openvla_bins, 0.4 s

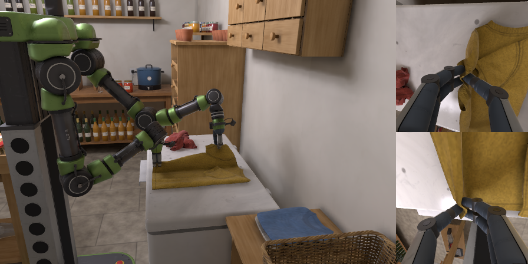R -194 147 1352, -5 82 56, 14 56 -81, 0, tips 0 -6 145, 12 7 146, -12 8 146. L 101 64 1393, 5 83 55, 14 54 -83, 0, tips 0 9 145, 12 -4 147, -12 -3 147. Base. Camera 1484, 1 -95 -32

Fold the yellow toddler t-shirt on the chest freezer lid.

130 133 116 147 128 130 0 128 128 128 128 128 128 128 128 128 133 145 96 144 131 126 1 128 128 128 128 128 128 128 128 128 128 128 128
